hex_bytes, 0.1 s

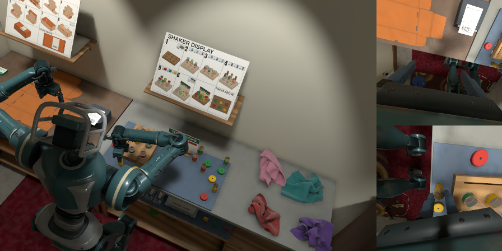R -176 1480 971, 0 100 0, 8 0 100, 25. L -527 1264 1139, 0 100 0, 92 0 -39, 110. Base. Camera 1566, 9 77 63, 99 -12 0

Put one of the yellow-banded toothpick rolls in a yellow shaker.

7E584F735800800800D25800800800800800800000800800800
